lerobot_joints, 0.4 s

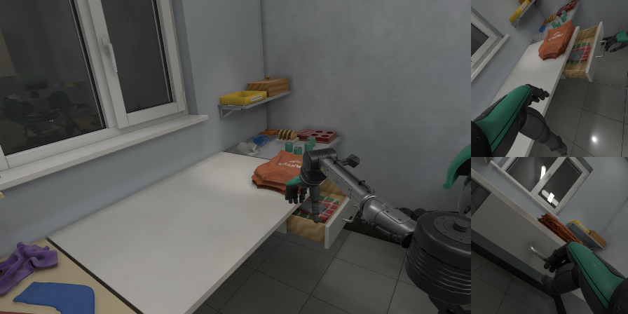R joints -12 13 -8 96 12 6 -1, 492 -194 682, 68 11 -72, 71 11 69, 12, tips 15 34 124, 21 60 125, 4 61 126, -13 61 121, -28 64 110. L joints 52 91 -37 122 93 -58 0, 451 299 985, 0 1 -100, -85 53 0, 96, tips 15 12 123, 21 -104 125, 4 -106 125, -13 -107 122, -27 -101 104. Torso joints 227. Base. Camera 26 933 1442, 70 -62 -35, -68 -72 -9
{"right_j1.pos": -11.6, "right_j2.pos": 13.5, "right_j3.pos": -7.6, "right_j4.pos": 96.1, "right_j5.pos": 11.8, "right_j6.pos": 6.4, "right_j7.pos": -1.3, "right_grip.pos": 12, "right_thumb_x.pos": 15.1, "right_thumb_y.pos": 33.7, "right_thumb_z.pos": 124.0, "right_index_x.pos": 21.0, "right_index_y.pos": 60.2, "right_index_z.pos": 125.4, "right_middle_x.pos": 4.0, "right_middle_y.pos": 60.6, "right_middle_z.pos": 125.6, "right_ring_x.pos": -12.6, "right_ring_y.pos": 61.1, "right_ring_z.pos": 121.3, "right_little_x.pos": -27.5, "right_little_y.pos": 63.5, "right_little_z.pos": 109.6, "left_j1.pos": 51.9, "left_j2.pos": 90.6, "left_j3.pos": -37.2, "left_j4.pos": 122.4, "left_j5.pos": 93.1, "left_j6.pos": -58.4, "left_j7.pos": 0.4, "left_grip.pos": 100, "left_thumb_x.pos": 14.8, "left_thumb_y.pos": 12.2, "left_thumb_z.pos": 123.0, "left_index_x.pos": 21.1, "left_index_y.pos": -104.1, "left_index_z.pos": 124.8, "left_middle_x.pos": 4.1, "left_middle_y.pos": -106.3, "left_middle_z.pos": 125.3, "left_ring_x.pos": -12.5, "left_ring_y.pos": -107.2, "left_ring_z.pos": 121.8, "left_little_x.pos": -27.1, "left_little_y.pos": -101.1, "left_little_z.pos": 103.9, "t1.pos": 226.7, "forward.pos": 0.0, "left.pos": 0.0, "turn_left.pos": 0.0}

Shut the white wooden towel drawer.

{"right_j1.pos": -4.4, "right_j2.pos": 12.6, "right_j3.pos": -8.9, "right_j4.pos": 90.4, "right_j5.pos": 11.7, "right_j6.pos": 4.9, "right_j7.pos": -1.1, "right_grip.pos": 14, "right_thumb_x.pos": 15.2, "right_thumb_y.pos": 33.5, "right_thumb_z.pos": 124.0, "right_index_x.pos": 21.3, "right_index_y.pos": 60.1, "right_index_z.pos": 125.0, "right_middle_x.pos": 3.5, "right_middle_y.pos": 64.0, "right_middle_z.pos": 126.6, "right_ring_x.pos": -12.6, "right_ring_y.pos": 61.4, "right_ring_z.pos": 121.3, "right_little_x.pos": -27.6, "right_little_y.pos": 63.9, "right_little_z.pos": 109.6, "left_j1.pos": 51.9, "left_j2.pos": 90.5, "left_j3.pos": -37.2, "left_j4.pos": 122.3, "left_j5.pos": 93.0, "left_j6.pos": -58.5, "left_j7.pos": 0.4, "left_grip.pos": 100, "left_thumb_x.pos": 14.9, "left_thumb_y.pos": 11.9, "left_thumb_z.pos": 123.4, "left_index_x.pos": 21.2, "left_index_y.pos": -105.2, "left_index_z.pos": 124.5, "left_middle_x.pos": 3.9, "left_middle_y.pos": -105.6, "left_middle_z.pos": 125.4, "left_ring_x.pos": -12.5, "left_ring_y.pos": -106.3, "left_ring_z.pos": 121.9, "left_little_x.pos": -27.8, "left_little_y.pos": -104.2, "left_little_z.pos": 102.2, "t1.pos": 226.7, "forward.pos": 0.0, "left.pos": 0.0, "turn_left.pos": 0.0}
